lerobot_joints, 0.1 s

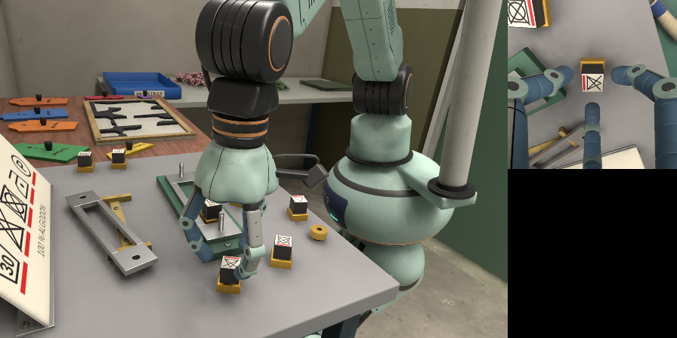R joints -47 34 80 -8 59 4, 381 420 52, 0 0 -100, 69 73 0, 44, tips 0 -30 147, 26 15 147, -26 15 146. Torso joints 228. Base. Camera 443 774 323, -20 -90 -39, -98 19 8
{"j1.pos": -46.9, "j2.pos": 34.3, "j3.pos": 79.8, "j4.pos": -8.0, "j5.pos": 59.3, "j6.pos": 4.1, "grip.pos": 31, "thumb_x.pos": 0.0, "thumb_y.pos": -30.3, "thumb_z.pos": 146.6, "index_x.pos": 25.8, "index_y.pos": 15.3, "index_z.pos": 146.8, "middle_x.pos": -25.7, "middle_y.pos": 14.9, "middle_z.pos": 146.4, "t1.pos": 228.0, "forward.pos": 0.0, "left.pos": 0.0, "turn_left.pos": 0.0}

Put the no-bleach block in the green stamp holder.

{"j1.pos": -46.7, "j2.pos": 35.3, "j3.pos": 81.0, "j4.pos": -8.2, "j5.pos": 57.0, "j6.pos": 4.2, "grip.pos": 31, "thumb_x.pos": 0.0, "thumb_y.pos": -30.3, "thumb_z.pos": 146.7, "index_x.pos": 25.7, "index_y.pos": 15.2, "index_z.pos": 146.9, "middle_x.pos": -25.5, "middle_y.pos": 14.7, "middle_z.pos": 146.2, "t1.pos": 228.0, "forward.pos": 0.0, "left.pos": -0.2, "turn_left.pos": 0.0}
